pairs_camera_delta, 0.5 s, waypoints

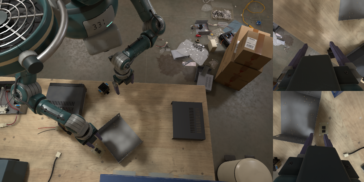R -186 235 852, 14 52 84, -67 68 -31, 37. L -58 -21 921, 1 41 91, -74 61 -27, 80. Camera 935, -1 -41 -91

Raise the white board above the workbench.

R: position x=-24 y=+18 z=+2 rotation rx=+1.5 ry=-3.8 rz=-4.9 grip=+20 | L: position x=+0 y=+0 z=+0
